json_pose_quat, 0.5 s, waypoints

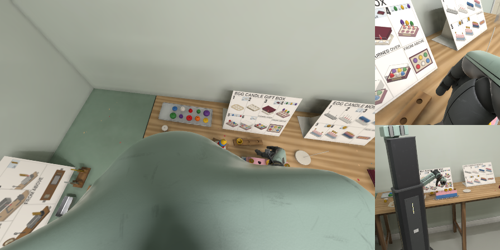R 175 -501 951, 54 2 -84, 3 -100 0, 37, tips 19 18 149, 20 95 150, 8 52 89, -13 48 79. Base. Camera 90 -15 1684, 43 -10 -90, -23 -97 0
{"arm": {"position": [0.175, -0.501, 0.951], "rotation": [0.005, -0.959, -0.016, -0.282], "gripper": 0.037, "thumb": [0.019, 0.018, 0.149], "index": [0.020, 0.095, 0.150], "middle": [0.008, 0.052, 0.089], "ring": [-0.013, 0.048, 0.079]}, "base": [0.000, 0.000, 0.000]}

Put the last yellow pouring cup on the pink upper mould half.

{"arm": {"position": [0.205, -0.497, 0.936], "rotation": [0.060, -0.940, -0.195, -0.275], "index": [0.019, 0.095, 0.150]}}
